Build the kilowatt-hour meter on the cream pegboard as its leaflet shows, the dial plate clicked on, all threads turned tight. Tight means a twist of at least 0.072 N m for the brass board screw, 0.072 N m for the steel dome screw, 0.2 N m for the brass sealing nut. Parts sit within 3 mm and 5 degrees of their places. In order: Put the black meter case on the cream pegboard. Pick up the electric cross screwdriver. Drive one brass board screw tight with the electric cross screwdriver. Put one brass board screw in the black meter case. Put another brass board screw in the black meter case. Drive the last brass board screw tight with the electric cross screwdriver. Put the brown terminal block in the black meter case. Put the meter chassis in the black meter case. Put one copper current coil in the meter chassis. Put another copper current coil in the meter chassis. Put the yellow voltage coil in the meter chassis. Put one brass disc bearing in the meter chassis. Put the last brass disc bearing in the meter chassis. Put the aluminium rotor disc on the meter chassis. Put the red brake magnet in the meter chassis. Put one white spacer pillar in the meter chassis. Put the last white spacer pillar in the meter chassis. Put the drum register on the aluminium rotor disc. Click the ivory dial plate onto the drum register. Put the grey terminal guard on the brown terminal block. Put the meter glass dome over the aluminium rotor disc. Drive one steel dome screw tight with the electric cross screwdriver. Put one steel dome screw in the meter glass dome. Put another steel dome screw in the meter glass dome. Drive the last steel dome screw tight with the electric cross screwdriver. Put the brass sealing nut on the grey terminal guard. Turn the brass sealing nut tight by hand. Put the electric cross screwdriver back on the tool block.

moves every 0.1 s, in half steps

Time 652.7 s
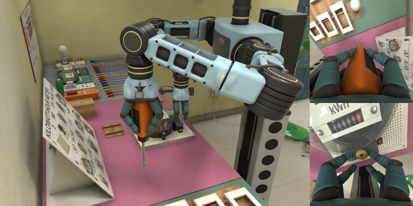C527 R526638495500600500497500600036t518473631i519526631m481520630r481480631e501562565 L492589397500600500400500500019t519517630i519482630m481483630r481517630e562558377

Ri500498500 Li504543467m504542469r504457467
Rt500502500m500502500r500498500 Li504543467m504542469r504457467
Li504543467m504542469r504457468
Rm500501500 Li504543467m504542469r504457468
Li504543467m504542468r504457467
Li504543467m504542469r504457467
Li504543467m504542469r504457467
Li504543467m504542469r504457468
R503500502 Li504543467m504542469r504457468
R503502502 Li504543467m504542469r504457467
Li504543467m504542469r504457467
Li503543467m504542469r504457467
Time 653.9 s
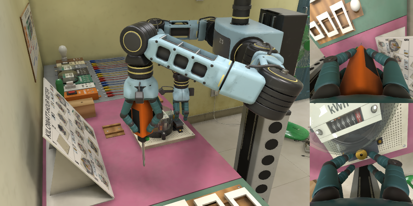C527 R526638495500600500497500600032t519476631i519524631m481524631r481476631e501563565 L492589397500600500400500500019t519517630i519482630m481483630r481517630e562558377

Li503543467m504542469r504457468
Li503543467m504542469r504457468
Li503543467m504542469r504457468
Li503543467m504542469r504457467
L500496507i503543467m504542469r504457467
R502494504 L490498525500502500500i503543467m504542469r504457467
R502486504 L475498551i503543467m504542469r504457468
R502472504 L455500586500506500500i503543467m504542469r504457468
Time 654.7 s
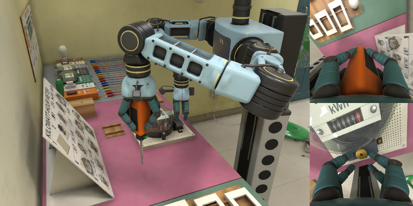C527 R526637495500600500497500600032t519476631i519524631m481524631r481476631e501562565 L490589401500600500400500501019t519517630i519482630m481483630r481517630e559558377

R501452503 L440500614500508500500i503543467m504542469r504457468
R499420504 L427502637500510500500i503543467m504542469r504457467
R494396515 L422502648500512500500i503543467m504542469r504457467
R477396547 L420502654502514501500i503543467m504542469r504457467
R457412582 L421502657502514501500i503543467m504542469r504457468
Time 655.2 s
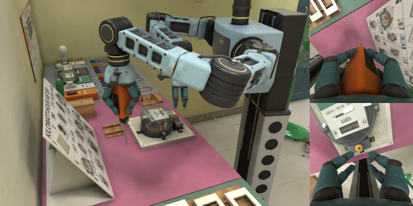C527 R525623497500600500497500600032t519476631i519524631m481524631r481476631e502556569 L476590424501600500400501508019t519517630i519482630m481483630r481517630e540556387

R439434613 L419504658501514503500i503543467m504542469r504457468
R430452629e557482649 L418504660501516503500i503543467m504542469r504457467
R426464638 L417508659501516503500i503543467m504542469r504457467e408486633
R426472638 L420510654501514503500i503543467m504542468r504457467
R425474640 L426516641501512503500i503543467m504542469r504457468
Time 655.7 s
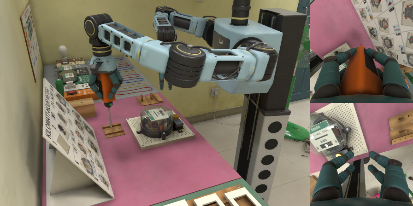C527 R510613523500600499497501600032t519476631i519524631m481524631r481476631e513552597 L458593456502600500402502518019t519517630i519482630m481483630r481517630e520554410

R425476640 L435522625501510503500i503543467m504542469r504457468
R425478640 L451530595i503543467m504542469r504457467
R425480640 L466534567i503543467m504542469r504457467
R425482640 L482526536i503543467m504542469r504457467
R427486637 Li503543467m504542469r504457468
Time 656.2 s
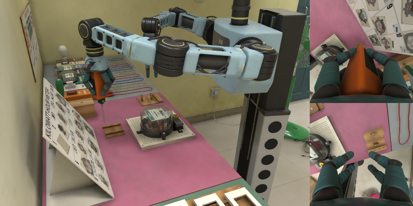C527 R496609547501600499497501600032t519476631i519524631m481524631r481476631e530556616 L449598472502600500402502522019t519517630i519482630m481483630r481517630e512555431

R430492629 Li503543467m504542469r504457468
R439502616 L501498498501502503500i503543467m504542469r504457467
R452514591 Li503543467m504542469r504457467
R467524565 Li503543467m504542468r503457467
R482520536 L504496498i503543467m504542469r503457468
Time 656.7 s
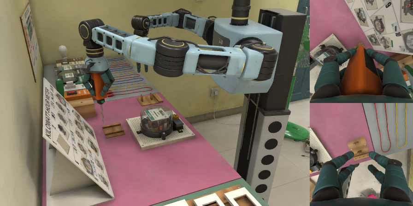C527 R484610568501600499497501600032t519476631i519524631m481524631r481476631e539559622 L449599473500600500403500523019t519517630i519482630m481483630r481517630e512555431

R493512517 Li503543467m504542469r503457468
Li503543467m504542469r503457467
Li503543467m504542469r503457467
R503500499 Li503543467m504542469r503457467
Li503543467m504542469r503457468
Li503543467m504542469r503457468
Li503543467m504542469r503457468
R502498497 L503498495i503543467m504542469r503457467
R502498494 L505498493i503543467m504542469r503457467
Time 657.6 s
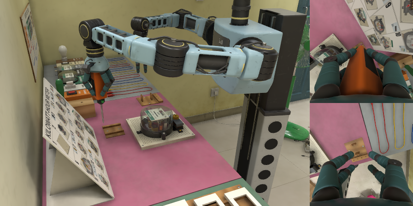C527 R483611570500600500497500600032t519476631i519524631m481524631r481476631e540560622 L449599473500600500403500523019t519517630i519482630m481483630r481517630e512555431

Li503543467m504542469r503457467
Li503543467m504542469r503457468
Li503543467m504542469r503457468
Li503543467m504542469r503457468
Li503543467m504542469r503457467
Li503543467m504542469r503457467
Li503543467m504542469r503457467 B502498497
Li503543467m504542469r503457468 B511493489
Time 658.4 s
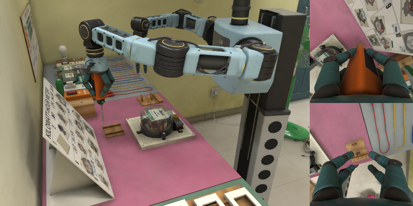C527 R483611570500600500497500600032t519476631i519524631m481524631r481476631e539560622 L449599473500600500403500523019t519517630i519482630m481483630r481517630e512555431

Li503543467m504542469r503457468 B523484477
Li503543467m504542468r503457467 B535476464
Li503543467m504542468r503457467 B543469455
Li503543467m504542469r503457467 B546467452
Li503543467m504542469r503457468 B545467453
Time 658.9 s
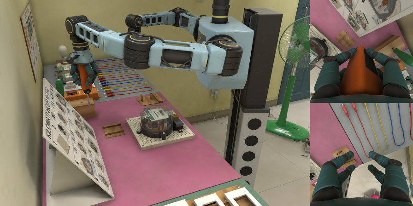C527 R473612595501600500510500600032t519476631i519524631m481524631r481476631e536560639 L427599502500600500406500535019t519517630i519482630m481483630r481517630e486555453

Li503543467m504542469r503457468 B539471458
Li503543467m504542469r503457467 B530478468
R507494493 Li503543467m504542469r503457467 B518488481
Li503543467m504542469r503457467
Li503543467m504542469r503457468
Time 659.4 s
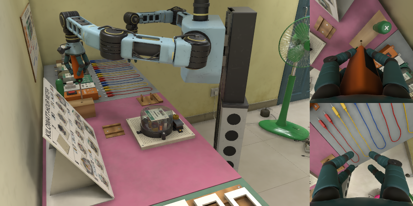C527 R469612615500600499519501598032t519476631i519524631m481524631r481476631e536560653 L414599528500600499410501544019t519517630i519482630m481483630r481517630e467555471

Li503543467m504542469r503457468
Li503543467m504542469r503457467
Li503543467m504542469r503457467
Li503543467m504542469r503457468
Li503543467m504542469r503457468
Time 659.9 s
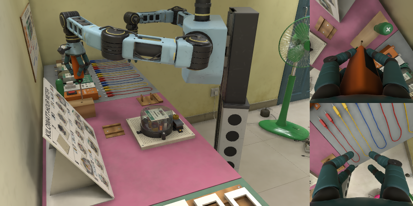C527 R470612614500600500519500598032t519476631i519524631m481524631r481476631e536560652 L415599527500600500410500544019t519517630i519482630m481483630r481517630e468555472

Li503543467m504542469r503457467
Li503543467m504542469r503457467
Li503543467m504542469r503457467
Li503543467m504542469r503457468
Li503543467m504542469r503457468
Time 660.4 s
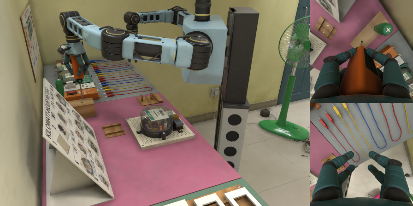C527 R470611614500600500519500598032t519476631i519524631m481524631r481476631e536560652 L415599526500600500410500544019t519517630i519482630m481483630r481517630e468555471

Li503543467m504542469r503457468
Li503543467m504542469r503457467
L501500496i503543467m504542469r503457467
L496502495i503543467m504542469r503457467
L493506495i503543467m504542469r503457468
L495508497i503543467m504542469r503457468
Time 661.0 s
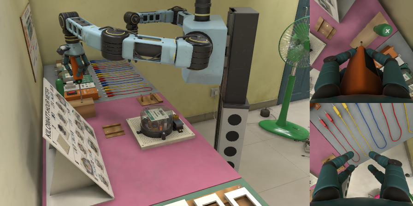C527 R470611614500600500519500598032t519476631i519524631m481524631r481476631e536560652 L414600526500600500410500544019t519517630i519482630m481483630r481517630e468555472

L498510496i503543467m504542469r503457468
L502512497i503543467m504542469r503457467
L502512497i503543467m504542469r503457467
L502512497i503543467m504542469r503457467
L502512497i503543467m503542469r503457468
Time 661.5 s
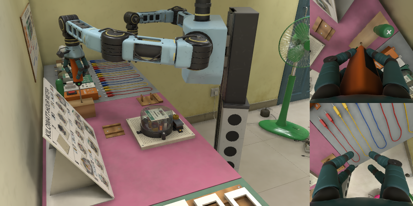C527 R470611614500600500519500598032t519476631i519524631m481524631r481476631e536560652 L414603526500600500410500544019t519517630i519482630m481483630r481517630e468557472

Li503543467m503542469r503457468
Li503543467m503542468r503457467
Li503543467m503542469r503457467
Li503543467m503542469r503457467
Li503543467m503542469r503457468
Li503543467m503542469r503457468
L504498498i503543467m503542468r503457467
L504508498i503543467m503542469r503457467
L504520498i503543467m503542469r503457467
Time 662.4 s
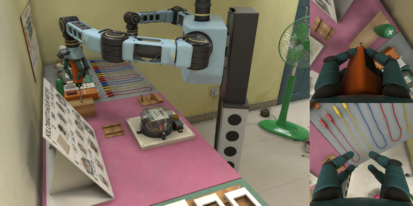C527 R470611614500600500519500598032t519476631i519524631m481524631r481476631e536560652 L414604526500600500410500544019t519517630i519482630m481483630r481517630e467557472

L502536497i503543467m503542469r503457468
L502552497i503543467m503542469r503457468
L499560497i503543467m503542468r503457467
L501550498i503543467m503542469r503457467
L504538498i503543467m503542468r503457467
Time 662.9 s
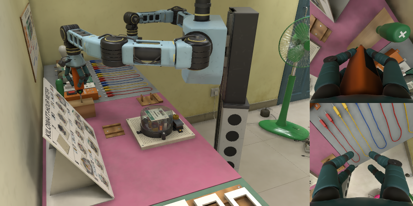C527 R470611614500600500519500598032t519476631i519524631m481524631r481476631e536560652 L414613526501600500410501544019t519517630i519482630m481483630r481517630e467562471

L504528498i503543467m503542468r503457467
L502518497i503543467m503542469r503457468
Li503543467m503542469r503457468
L502504497i503543467m503542469r503457468
Li503543467m503542468r503457467
